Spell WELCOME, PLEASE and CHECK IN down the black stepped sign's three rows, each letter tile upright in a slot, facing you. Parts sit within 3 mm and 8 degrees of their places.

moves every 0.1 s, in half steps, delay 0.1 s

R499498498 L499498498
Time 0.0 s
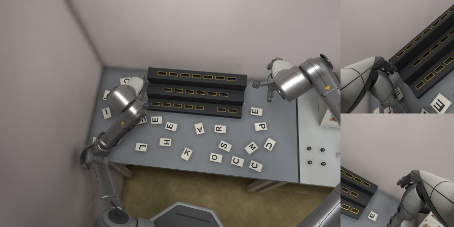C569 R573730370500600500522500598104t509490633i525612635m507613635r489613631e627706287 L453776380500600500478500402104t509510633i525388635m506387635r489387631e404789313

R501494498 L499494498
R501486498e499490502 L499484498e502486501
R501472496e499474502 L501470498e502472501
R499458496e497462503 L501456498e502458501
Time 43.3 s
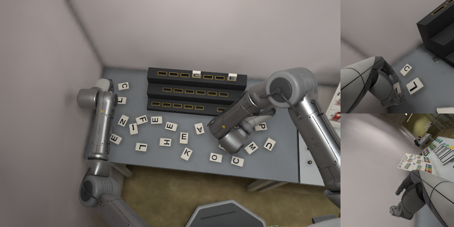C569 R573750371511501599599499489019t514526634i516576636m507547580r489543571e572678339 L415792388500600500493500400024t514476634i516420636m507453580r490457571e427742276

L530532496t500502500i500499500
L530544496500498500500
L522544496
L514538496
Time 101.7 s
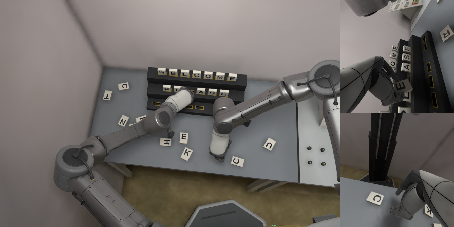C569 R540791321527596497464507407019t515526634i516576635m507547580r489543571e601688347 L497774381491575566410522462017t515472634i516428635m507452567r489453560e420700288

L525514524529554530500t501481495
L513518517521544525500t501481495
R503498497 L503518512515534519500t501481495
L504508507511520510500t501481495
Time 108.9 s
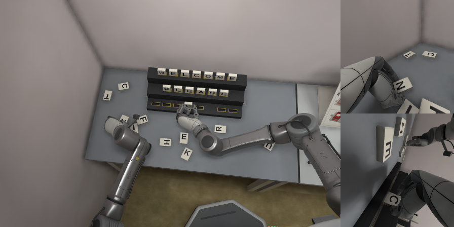C569 R502795375510536593401499511018t515526634i517572635m507549567r489546560e604748330 L427804359514593533592500461025t514478634i516420636m507453580r489457571e430765244

Rt499508498
Rt499508498
Rt499508498
Rt500507499i501493499 Lt500499500i500501500
R504504499t500503499i501497499 L501498498t500496501i500505500
R504510499t500499500i500501500 L501500498t501495501
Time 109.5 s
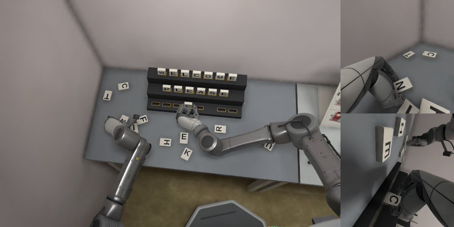C569 R501795375510536593401499511018t515526634i517572635m507549567r489546560e604748330 L427804359514593533592500461025t514478634i516420636m507453580r489457571e430765244

R501508498 Li500506500
R501502496 L502502499t501494500i500506500
R501498487 Lt501494500i500506500
R500496475 Lt500496499i500503499
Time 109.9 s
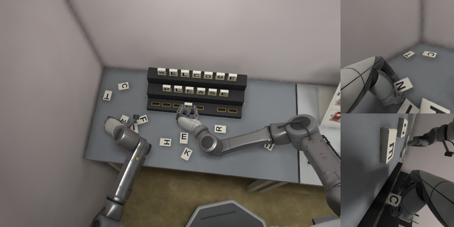C569 R502796374510536593401499511020t514525634i517574635m507549567r489546560e604749329 L427804359514593533592500461019t514474635i516426636m507453580r489457571e430765244

R514486467e511498501 L502500499t501489497i502509497m500500499r500500499
R539472467i500501500m500499502r500499502e536488509 Lt502482495i503517495m500500496r500500497
R576458474t500501500m500498507r500499505e570480515 L502496499t502478494i503520494
R607448482i500502500m500498508r500498508e601472513 L503492497t502479494m500500497r500500497
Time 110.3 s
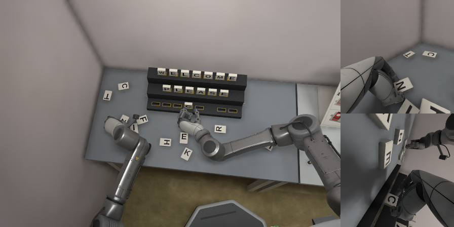C569 R505794369510537593401499511020t514525634i517574635m507549568r489546560e607748330 L426805359514593533592500461017t515473634i517428635m507453579r489457570e430764244

R624444490m499498508r500498507e616462509 L508484498502512508500t502480495i502518495m500500497r500500497
R629446495m499500506r500499505e621454503 L516474498503530518500t501486497i501513497m500500497r500500497
R630450499m500500502r500499503e623450495 L539464498506548530500t501491498i501509498m500500497r500500497
R631450501m500500502r500500502e623444486 L564456500508562539500t500491498m500500497r500499497
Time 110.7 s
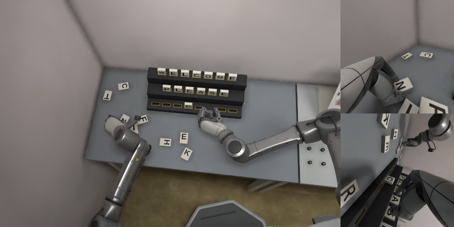C569 R528783366509537593401499510019t515526634i517576635m507546577r489544569e630741332 L428802359512594533588505452016t515472634i516427635m507453574r489457566e428763243

R631450503m500501502r500500502e624436478 L597456499512568544500t501488497i502512497m500500497r500499497
R632450505e622428468 L622458499512568544500t501486496i502514496m500500497r500499497
R630450507 L636464499511562543500t501484496i502516496m500500497r500499498
R631452509m500500501 L639468501511558541500t501482495i502518495m500499497
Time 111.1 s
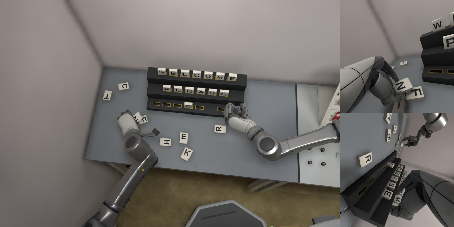C569 R554773367509537593401499510019t515526634i517576635m507547580r489544571e656728327 L445794360499593536552532421016t515472634i516427635m507453571r489456562e423759240

R633454509e613414433 L641476502513556540500t502480495i503520494r500498499e514504536
R632454507e602406425 L641480502512552538500t501479495e516502543
R624456507e591406420 L641482502514550538500t501479494e524506552
R614460507 L641484500514550538500t502480494e527506557
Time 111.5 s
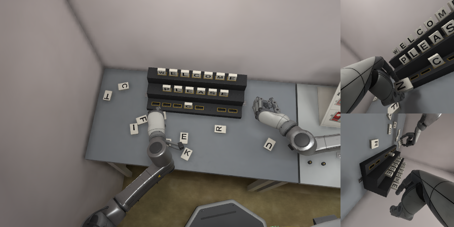C569 R581764368510537593401499511019t515526634i517576635m507547580r489544571e680710314 L473788361487588546507547412016t515472634i516428635m507452568r489454561e425759246

R595466506 L641488502514550538500t502480494e531506562
R574474505 L639490503514550538500t502480495e536502567
R544484503499502498500 L640494505516550539500t502480495e540496572
R517492502 L640496505518552543500t502480495e541490578
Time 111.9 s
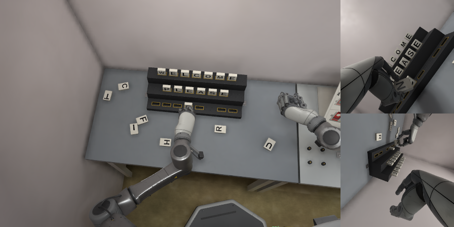C569 R601757370510536593401499511019t515526634i517576635m507547580r489544571e693695299 L502785362482578560463551422016t515472634i516428635m507452568r489453560e432761258

L638500505520554544500t502480494e542484582
L633504509523558548500t502480494e543474586
L622508509523560550500t502480494e539464585
L608512511526560551500t502480495e536456582
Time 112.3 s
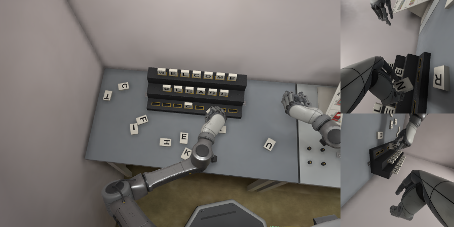C569 R603756370511537592401500511019t515526634i517576635m507547580r489544571e694693297 L531785364484562577423541451016t515472634i516428635m507452568r489453560e441758275

L584516511525558549500t502480495
L557520512524556545500t502480495
L532518512520548536500t502480494
L515516510516538529500t502480494
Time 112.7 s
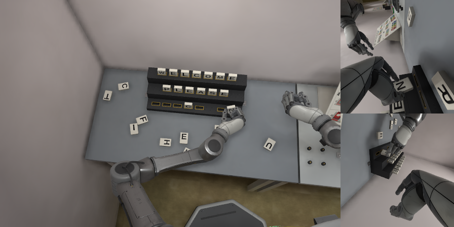C569 R603756370511537592401500511019t515526634i517576635m507547580r489544571e694693297 L550788368499542591401514492016t515472634i516428635m507452568r489453560e447750289

L503510505509522518500t502480494
L501502502504510507500t502480495
Lt501484496i502516495
Lt500490498i501510498r500500499
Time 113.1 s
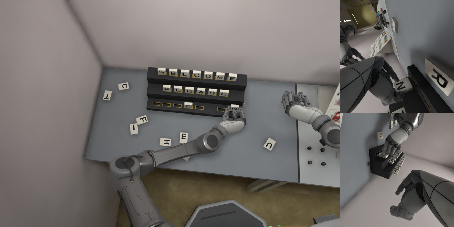C569 R603756370511537592401500511019t515526634i517576635m507547580r489544571e694693297 L552790369510536593401499511016t515472634i516428635m507452568r489453560e447746292

Lt500491498i501509498
Lt500491498
L497498497t500491498
R495498497 L495498497t500491498
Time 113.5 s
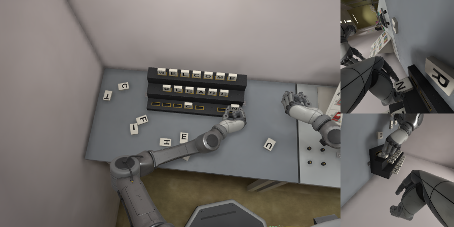C569 R603756370511537592401500511019t515526634i517576635m507547580r489544571e694693297 L552790370510536593401500511017t515473634i516427635m507452568r489453560e447746292

L495498497t500491498
Lt500491498
Lt500491498
Lt500491498
Lt500491498
L499502496499500498500t500490498
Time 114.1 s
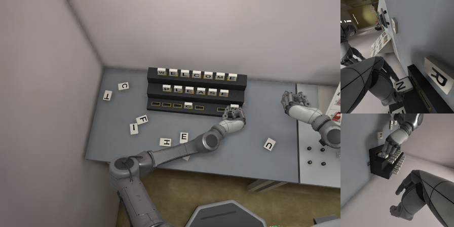C569 R603756370511537592401500511019t515526634i517576635m507547580r489544571e693693297 L552790369510536593401500511017t515473634i516427635m507452568r489453560e446746291

L499506496497500497500t500490498
L499508498t500491498
L499506498t500491498
L499508498t500491498
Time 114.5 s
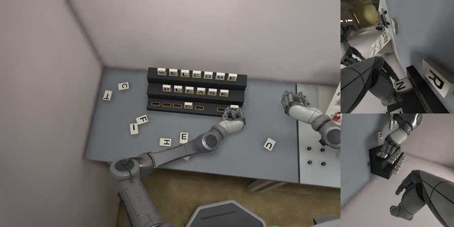C569 R603756370511537592401500511019t515526634i517576635m507547580r489544571e693693297 L552792369511537592401501511017t515473634i516427635m507452568r489453560e447748290

L499508498t500491498
L499506498t500491498e503508497
L497504497t500491498e504506499
L497502497t500490498e504504499
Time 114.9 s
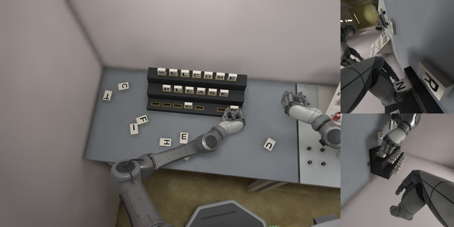C569 R603756370511537592401500511019t515526634i517576635m507547580r489544571e693693297 L552794369511537592401501511017t515473634i516427635m507452568r489453560e448750289

Lt500490498e504504499
R497498497 L499498498t500491498
Lt500491498
Rt500497500i500502500 Lt500493499i501507499
L499504498t500498500i500502500
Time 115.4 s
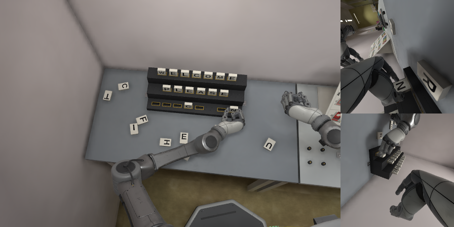C569 R603756370511537592401500511019t515526634i517576635m507547580r489544571e693693297 L552794369511537592401501511017t515473634i516427635m507452568r489453560e448751289

L499510498t500501500i500499500
L497508497
L496502493t500501500i500499500
L497498482i500499500
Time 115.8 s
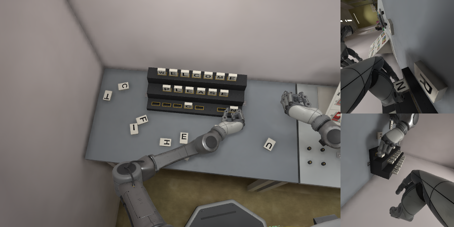C569 R603756370511537592401500511023t514523634i517578635m507547580r489544571e693693297 L552796369511537592401501511020t514474634i516426636m507452568r489453560e448752288

L492494471499498498500t500501500
L475474469493492489500
R495496497501502502500 L452452473487484481500t500500499i500499500m500501505r500502504e454478481
R481498497497514505500 L420434488486480477500t500499500m500502508r500503507e433464472
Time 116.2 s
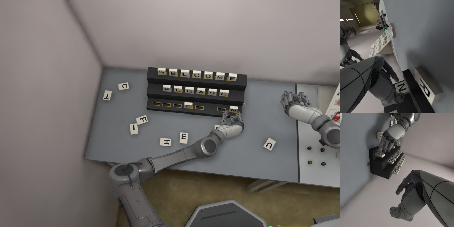C569 R603756370511537592401500511023t514523634i517578635m507547580r489544571e693693297 L550794365510538592400504509021t514475634i516425636m507452568r489453560e445751286

R458504497494530508500 L395422503486478477500m500502508r500502508e420454463
R422516496484540510500 L380420515486480477500m499500507r500501506e418448457
R391526494476542510500 L378420522486482479500m499499504r500500505
R373530488471538508500 L379422526489484482500m500500502
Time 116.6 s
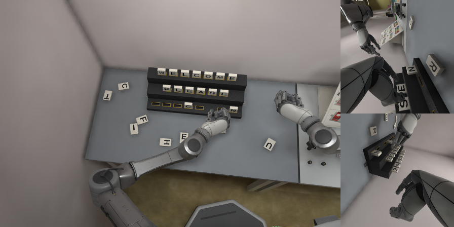C569 R595758370524543587404495528023t514523634i517578635m507547580r489544571e686702308 L530780364504548588402521493019t514474634i516424636m507454576r489456568e429742279

R368530485469532508500e353582609 L379422528489484482500m500500502
R370530485467524509500e356558590 L379424528489484482500r500500501
R373528488463520510500e364540571 L382424529489484482500
R375530487459514511500e373534552 L388428530489482480500m500499501
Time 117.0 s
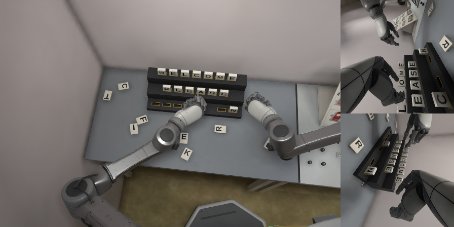C569 R570766368538562568414498550023t514523634i517578635m507547580r489544571e658719329 L505765370501555583407532480020t514474634i516423636m507454579r489456571e415729269

R375530489458510513500e384526539 L400436528486480479500
R379532488457506516500e396520527 L425452522486480479500
R380532490453502517500 L450464515487482481500
R382532490447498520500 L477480506493488487500
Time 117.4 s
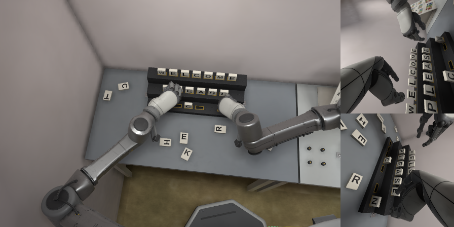C569 R544774365538582543418508557023t514523634i517578635m507547580r489544571e634725338 L484752376499563577417542465020t514474634i516423636m507453580r489456571e408719262

R384534491444492523500
R388536490441486526500
R394536491436482531500
R409536493435478536500
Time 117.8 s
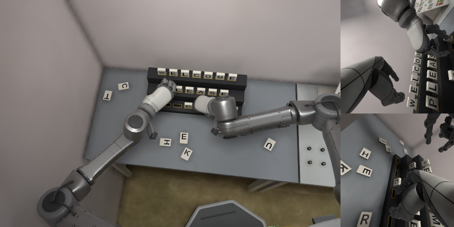C569 R519782362525596508414519548023t514523634i517578635m507547580r489544571e617728340 L480750377499566575421546459020t514474634i516423636m507453580r489456571e407716261

R426536495437474537500 L504498499500500500500
R449530495442474538500
R467524494448476538500
R484516496459480533500
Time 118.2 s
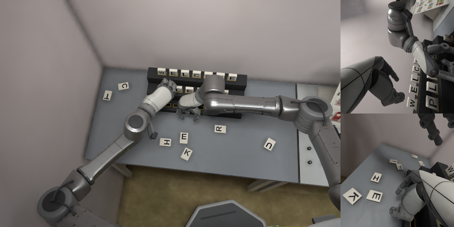C569 R501790358506594466404514523023t514523634i517578635m507547580r489544571e605732339 L480750377499566575421546459020t514474634i516423636m507453580r489456571e407716262

R495512495472486526500
R501506498485492514500 L501498498
hold
hold
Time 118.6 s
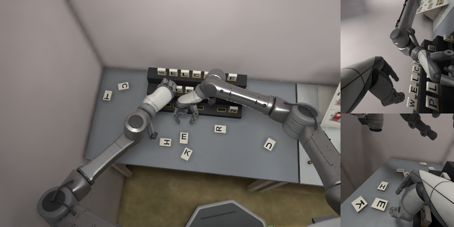C569 R498792357495584446401500511023t514523634i517578635m507547580r489544571e599737336 L480750377499566575421546459020t514474634i516423636m507453580r489456571e407717262

hold
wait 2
R506498498 L506498498
R508498498 L508498498
hold
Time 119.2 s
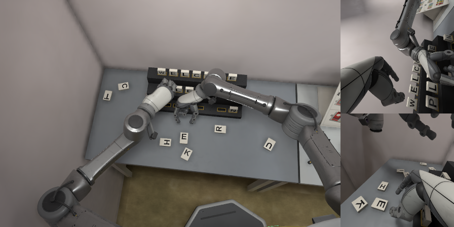C569 R498792357495584446401500510023t514523634i517578635m507547580r489544571e599738335 L480750377499566575421546459020t514474634i516423636m507453580r489456571e407717262

hold
hold
R500500492t500499500i500501500
R498516468
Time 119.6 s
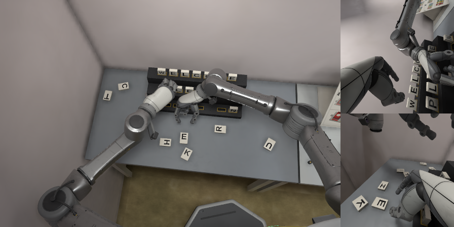C569 R499792357495584446401500511023t514523634i517578635m507547580r489544571e599738335 L481750377499566575421546459020t514474634i516423636m507453580r489456571e407717262

R495534443500498500500
R497544441500496500500
R497542455
R499538473
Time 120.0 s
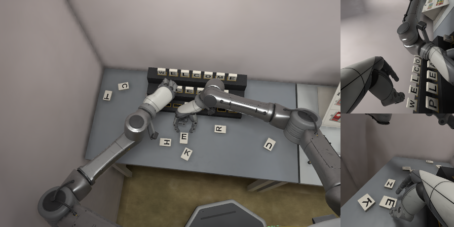C569 R498799347496584446400500509025t514522634i517579635m507547580r489544571e601743333 L481750377499566575421546459020t514474634i516423636m507453580r489456571e407717262

R501528487 L502498499
R501514498
hold
hold
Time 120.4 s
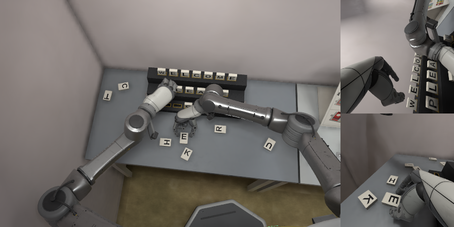C569 R497805345496584446400500509025t514522634i517579635m507547580r489544571e600746331 L481750377499566575421546459020t514474634i516423636m507453580r489456571e407717262

R503500497t500501501i499499500 L501498498504512515500t500501500
R503502497t500504501i499495500 L499502496510526530500t500502500i500499500
L494506493516540543500
R501504498t501505500i500495500 L489512488518550551500
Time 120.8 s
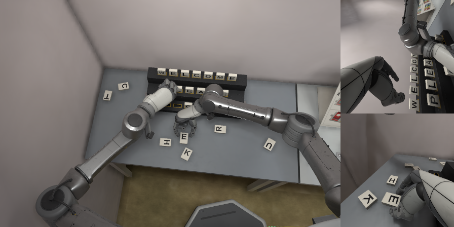C569 R497805345496584446400501509022t514524634i516577636m507547580r489544571e600746331 L481751377499562578411536471021t514475634i516423636m507453580r489456571e407714262

Rt501506500i500494500 L482514486519556557500
L476518486521556556500
R501502498t501507500i500494500 L469522483521558555500
R501500496t501507498i501495498m500500499 L466526482518560553500
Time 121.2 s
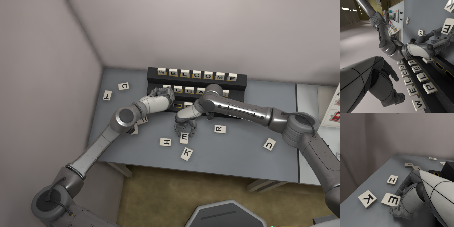C569 R497805345496584446400501509019t514524635i516572636m507547580r489544571e600746331 L477754374509551586401499511022t514476634i516422636m507453580r489456571e406710262

R501498496t501515496i502488496m500500497r500500497 L464526481518560551500
R501494498503500503500t502522494i503481494m500500496 L461528479518562551500
R502476499516500500500t501519495i502483495r500500497 L459530478515564550500
R502456499536500497500t501511497i502489497m500500497r500500497 L457532478513564550500
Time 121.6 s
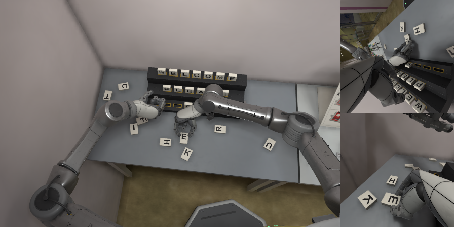C569 R497804345496585447400500509016t515527634i516571635m507547577r489544569e600746331 L469760370529545584422460548022t514476634i516422636m507453580r489456571e406708263

R498440507555500496500t500510498i501490498m500500497r500500497 L457532478513566548500
R492434517567500495500t501512497i502488497m500500497r500500497 L457532476510568547500
R485436529573500493500t501515497i502486496m500500497r500500497 L455534479508568546500
R481446538573500493500t501517496i502484495m500500497r500501497 L454536481503568545500
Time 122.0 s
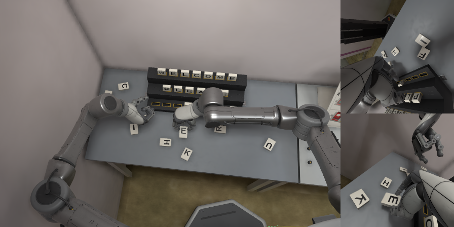C569 R496793350499599485400501509017t515526634i516572635m507547574r489544565e607739335 L461767365550551570468435570022t514476634i516422636m507453580r489456571e407705267

R482460548573500493500t501519495i502482494m500500497r500501497 L456536483502568545500
R483472554575500493500t502521495i503480494m500500497r500501497 L460534482497570544500
R484486556577500492500t501521495m500500497r500501498 L462534483493570545500
R486500555575502493500t501521495m500501498 L465534484491570544500
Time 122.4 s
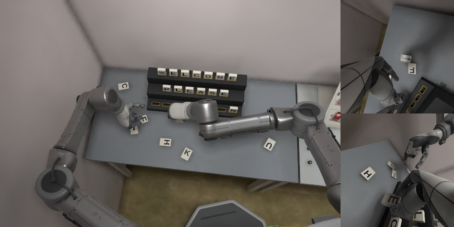C569 R492785362504593536400501510016t515527634i517571635m507547570r489545562e603737336 L452776360561567542525434571023t514476634i516422636m507453580r489456571e411701275

R490516550571502494500t501520495m500501498r500502499e471536477 L468534488487568545500
R495526543566500493500t501520494m500501499e474540474 L472534489481566544500
R499530529554500494500t501520494e480542472 L480532493475566546500
R503528520540500496500t502520495e485536475 L484532494471564547500
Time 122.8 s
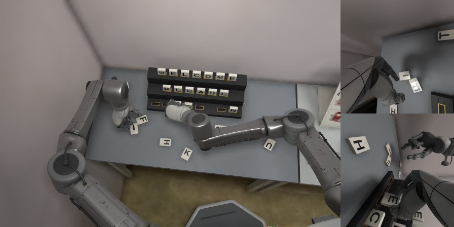C569 R489787374508566575401500510017t515527634i517571635m507548568r489547560e598743332 L444784356549587506572455552023t514476634i516422636m507453580r489456571e418698285

R504518509522500498500t501520495e492522484 L491528498469556546500
R503506503t501517496i501483495e494508493 L498524499468548544500
Rt501511498i501489497e496502499 L502520501472538536500
R503500497502500499500t501509498i501491497 L505514503479528528500
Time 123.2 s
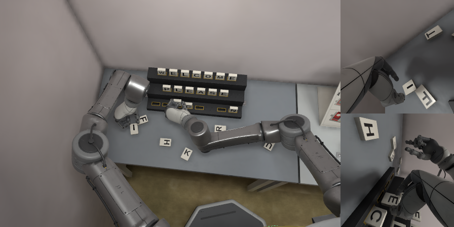C569 R490790376509555583401500511017t515527634i516571635m507548568r489547560e596748329 L440791355518594473596489525023t514476634i516422636m507453580r489456571e431698300

Rt501509498 L504506501488516516500
R501498498t501510498i501491498 L504500499
Rt501510498
hold
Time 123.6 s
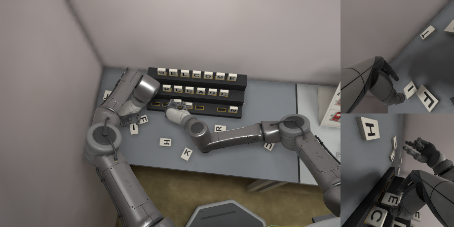C569 R490790376509554584401500511018t515526634i517572635m507548568r489547560e596748329 L440792355506593464599499516023t514476634i516422636m507453580r489456571e439700305

L504500499
R499504498501502496500 L504512501t500502500i500498500
R495510495502502491500 L505524505501502502500
R495510495 L503532505
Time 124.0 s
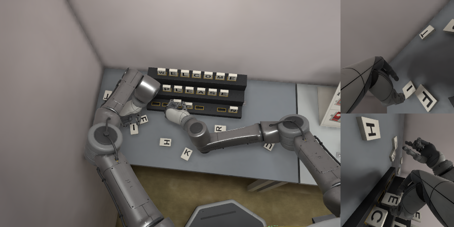C569 R489790376511554584401502511018t515526634i516572635m507548568r489547560e595748329 L440794355506593464599500516024t514477634i516421636m507453580r489456571e439701306

R499508498 L503532503
R501506498 L502530501
R501506498 L504528501502502499500
R502506499498500501500 L504524499
